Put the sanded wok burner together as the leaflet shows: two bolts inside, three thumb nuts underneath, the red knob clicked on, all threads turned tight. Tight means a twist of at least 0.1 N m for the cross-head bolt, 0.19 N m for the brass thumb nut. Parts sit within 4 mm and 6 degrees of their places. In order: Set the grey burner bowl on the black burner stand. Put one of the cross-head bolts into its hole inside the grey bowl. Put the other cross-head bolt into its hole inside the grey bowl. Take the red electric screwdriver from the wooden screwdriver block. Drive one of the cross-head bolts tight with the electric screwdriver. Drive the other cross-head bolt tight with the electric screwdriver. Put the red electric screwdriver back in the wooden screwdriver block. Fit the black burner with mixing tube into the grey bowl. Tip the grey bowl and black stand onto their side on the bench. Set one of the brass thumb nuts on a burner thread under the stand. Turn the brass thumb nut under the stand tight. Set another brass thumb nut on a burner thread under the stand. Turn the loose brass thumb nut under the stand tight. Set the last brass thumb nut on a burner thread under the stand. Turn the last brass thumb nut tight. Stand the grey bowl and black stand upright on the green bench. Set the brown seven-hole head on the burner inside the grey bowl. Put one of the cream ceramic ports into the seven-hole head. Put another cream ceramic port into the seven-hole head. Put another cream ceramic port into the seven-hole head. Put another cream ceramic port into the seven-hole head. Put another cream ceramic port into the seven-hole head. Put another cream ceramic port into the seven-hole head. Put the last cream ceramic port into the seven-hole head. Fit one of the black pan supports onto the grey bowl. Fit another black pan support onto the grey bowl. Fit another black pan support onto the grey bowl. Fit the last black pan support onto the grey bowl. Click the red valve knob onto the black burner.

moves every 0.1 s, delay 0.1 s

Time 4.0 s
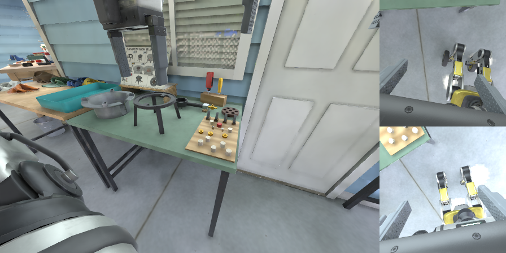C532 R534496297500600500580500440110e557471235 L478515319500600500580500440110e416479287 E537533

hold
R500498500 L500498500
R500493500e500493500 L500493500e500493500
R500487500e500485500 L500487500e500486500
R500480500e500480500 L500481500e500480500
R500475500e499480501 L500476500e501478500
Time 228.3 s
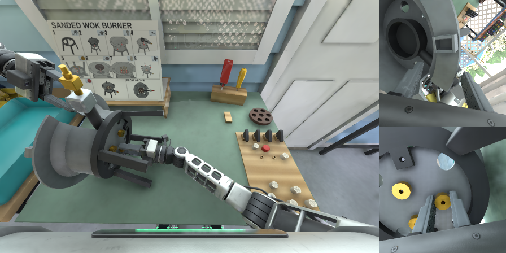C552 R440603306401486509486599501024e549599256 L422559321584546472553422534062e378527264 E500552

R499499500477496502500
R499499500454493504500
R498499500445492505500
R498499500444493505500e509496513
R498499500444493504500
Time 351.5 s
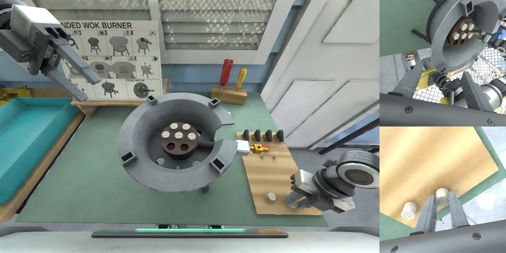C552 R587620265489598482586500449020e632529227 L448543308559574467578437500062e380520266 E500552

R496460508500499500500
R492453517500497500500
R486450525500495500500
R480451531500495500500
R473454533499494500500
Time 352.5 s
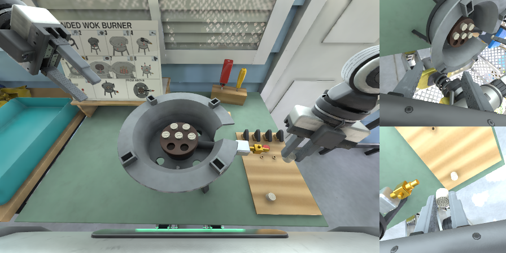C552 R566576288492598481593500463020e629524257 L448542308559574467578437500062e380520266 E500552

R449467519500492501500e466477556
R447470515500492501500e460476551
R445472511500492501500
R443475508500493500500
R441480504500493500500
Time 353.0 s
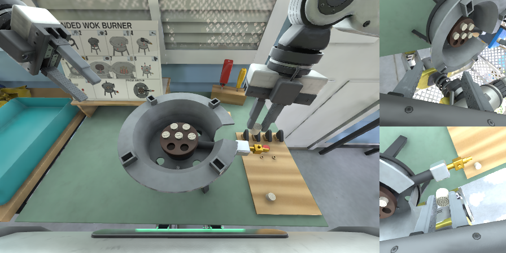C552 R539559297495598479597500477020e610512286 L448543308559574467578437500062e380520266 E500552

R439484501500493501500
R439490497500494501500e443485525
R439496494500495501500e442487519
R442507491500495501500
R448519490500496501500
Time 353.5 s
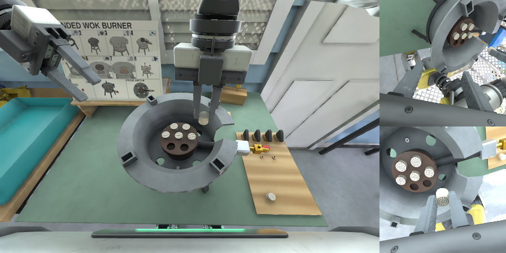C552 R507551297498598479599500489020e580503302 L448543308559574467578437500062e380520266 E500552

R463531492
R478539494
R491537497
R498530499
R500517500501500500500
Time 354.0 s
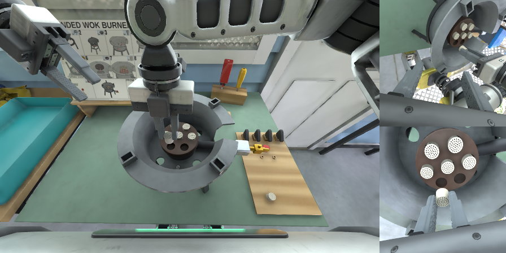C552 R489566293498598478600500492020e563509307 L448542308559574467578437500062e380520266 E500552

hold
hold
hold
hold
R501502501
R500505501
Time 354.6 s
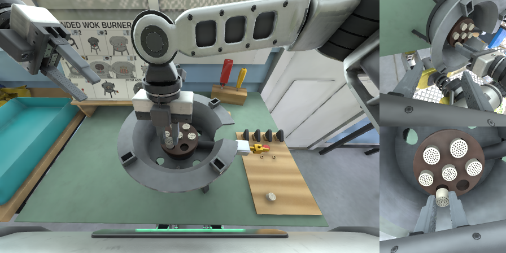C552 R489571293498598479600500492020e562511307 L448543308559574467578437500062e380520266 E500552

R500506500499500500500
R500506500
R500506500
R500506500e499499500
R500505500
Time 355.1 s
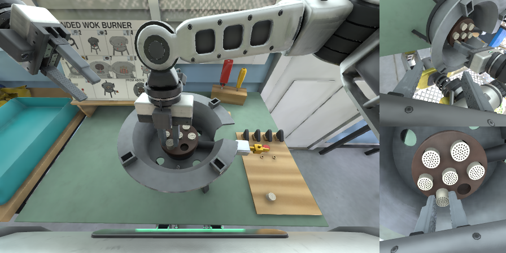C552 R489574293498598478600500492020e562513308 L448543308559574467578437500062e380520266 E500552

R500505500
hold
hold
hold
R500500500500500500510
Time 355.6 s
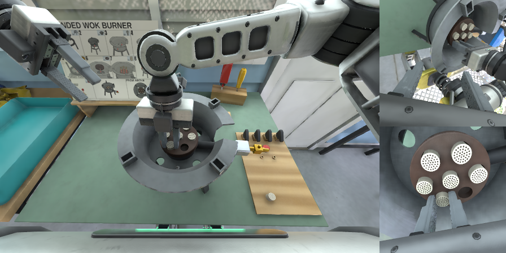C552 R489576293498598478600500492020e562514308 L448543308559574467578437500062e380520266 E500552

R500500500500500500506
hold
hold
hold
hold
R500493500
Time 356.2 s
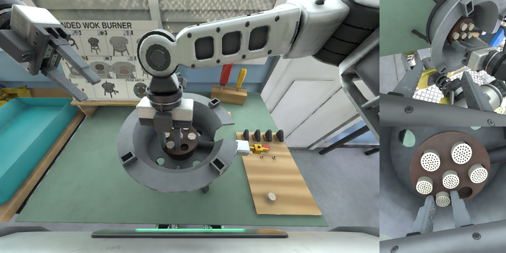C552 R489576293498598478600500492026e562514308 L448543308559574467578437500062e380520266 E500552

R500480500
R505469500500500500510
R512465498
R527469495499499500500
R545477492498499500500
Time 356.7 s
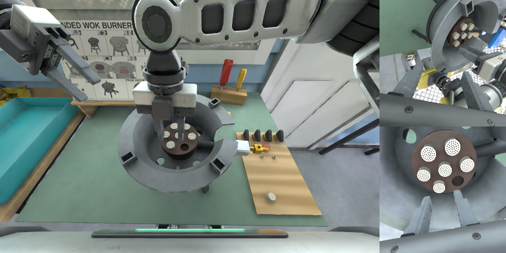C552 R492564293498598479600501492036e565508306 L448543308559573467578437500062e380520266 E500552

R558486490497499500500e556496484
R563494489497499500500
R564502487497499499500
R564508485496499499500
R563513485496499500500
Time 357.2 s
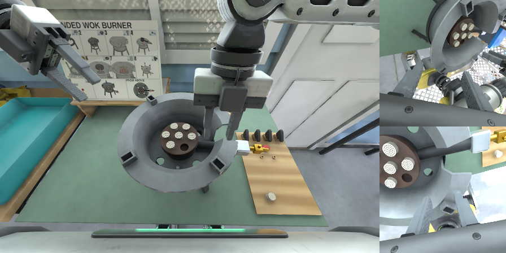C552 R521558288498597475600501494036e594508297 L448543308559573467578437500062e380520266 E500552

R562518484497498500500
R560524483497498499500
R557529482496499499500
R552536482496499499500
R545544481497498499500
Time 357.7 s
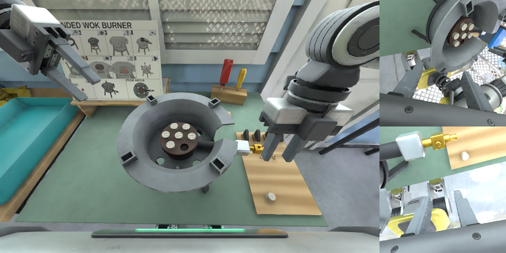C552 R553568279498595469600501496036e622521272 L448543308559573467578437500062e380520266 E500552

R536551483497498500500
R526557485497499500500
R516559489498499499500
R508558493498499499500e499510504
R503550497
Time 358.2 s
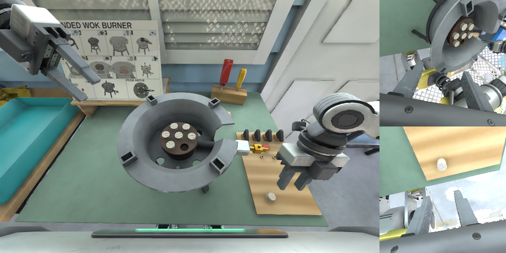C552 R570596271499593463600500498036e630531253 L448543308559574467578437500062e380520266 E500552

R501538499
R500523499
R500510500
hold
hold
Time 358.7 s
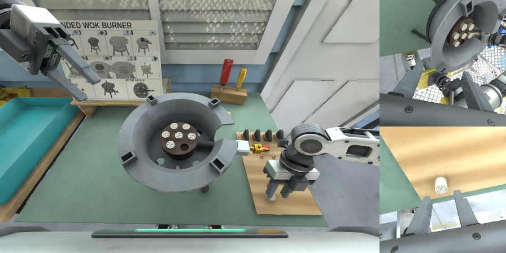C552 R571613270500593462600500499036e629535257 L448543308559574467578437500062e380520266 E500552

hold
hold
R499506500
R499513500
R500516499
R501513499
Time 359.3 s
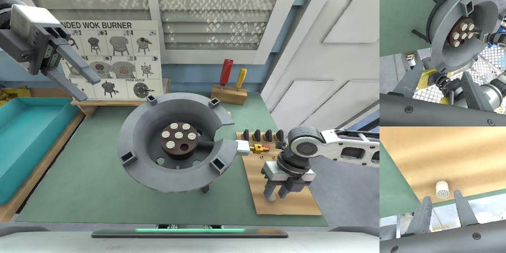C552 R571617270499593463600500499036e628536258 L448543308559574467578437500062e380520266 E500552

R500508500
hold
hold
R500500500500500500464
hold
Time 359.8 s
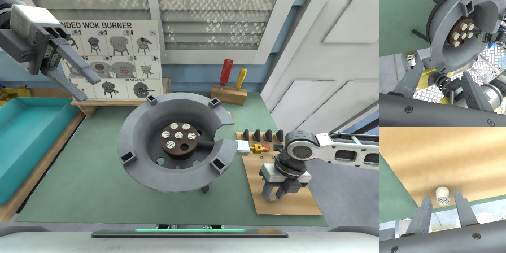C552 R571620270499593463600500499036e628537259 L448543308559574467578437500062e380520266 E500552

hold
hold
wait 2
R500486500
R500471500
R499455500500501500500
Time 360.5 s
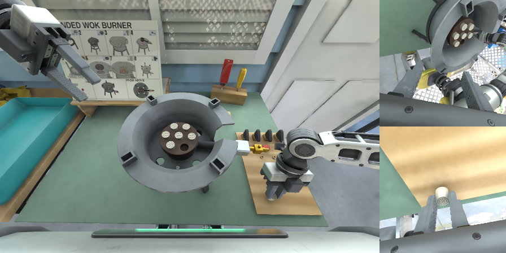C552 R571616270499593463600500499020e628536258 L448543308559574467578437500062e380520266 E500552

R497445501
R493439503499502500500
R488437505499502500500
R481438507499502500500e495482518 Le500501500
R474442510499502500500
